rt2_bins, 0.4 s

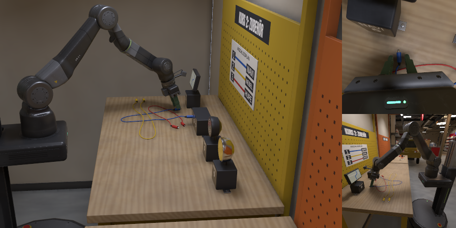R 712 192 30, 33 6 -94, 19 -98 0, 30. Base. Camera 252 -1690 744, 21 91 -37, 98 -22 1

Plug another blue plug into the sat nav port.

0 128 128 118 128 127 127 186 128 128 128
